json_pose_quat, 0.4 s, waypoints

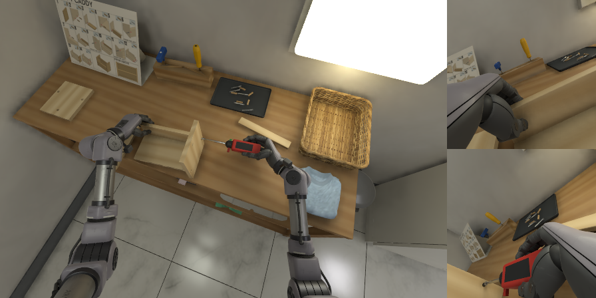R 535 -85 860, 20 97 -15, 96 -23 -16, 33, tips -2 20 122, 22 64 123, 5 72 124, -13 77 121, -32 64 109. L 617 298 837, 26 -33 -91, -93 18 -33, 9, tips 11 -39 123, 22 -63 126, 5 -62 127, -12 -63 123, -30 -55 109. Base. Head 0 66. Camera 219 0 1528, 41 0 -91, 0 -100 0
{"right": {"position": [0.535, -0.085, 0.860], "rotation": [0.453, -0.626, -0.426, -0.471], "gripper": 0.033, "thumb": [-0.002, 0.020, 0.122], "index": [0.022, 0.064, 0.123], "middle": [0.005, 0.072, 0.124], "ring": [-0.013, 0.077, 0.121], "little": [-0.032, 0.064, 0.109]}, "left": {"position": [0.617, 0.298, 0.837], "rotation": [0.002, 0.601, -0.769, 0.215], "gripper": 0.009, "thumb": [0.011, -0.039, 0.123], "index": [0.022, -0.063, 0.126], "middle": [0.005, -0.062, 0.127], "ring": [-0.012, -0.063, 0.123], "little": [-0.030, -0.055, 0.109]}, "base": [0.000, 0.000, 0.000], "head": [0.000, 1.150]}

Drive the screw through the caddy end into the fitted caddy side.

{"right": {"position": [0.535, -0.074, 0.859], "rotation": [0.465, -0.624, -0.425, -0.463], "gripper": 0.018, "thumb": [0.019, 0.069, 0.102], "index": [0.020, 0.043, 0.115], "middle": [0.005, 0.055, 0.120], "ring": [-0.013, 0.069, 0.120], "little": [-0.031, 0.065, 0.109]}, "left": {"position": [0.616, 0.291, 0.837], "rotation": [0.002, 0.596, -0.771, 0.223], "gripper": 0.000, "thumb": [0.021, -0.081, 0.096], "index": [0.020, -0.035, 0.113], "middle": [0.005, -0.045, 0.118], "ring": [-0.011, -0.054, 0.119], "little": [-0.030, -0.054, 0.109]}}
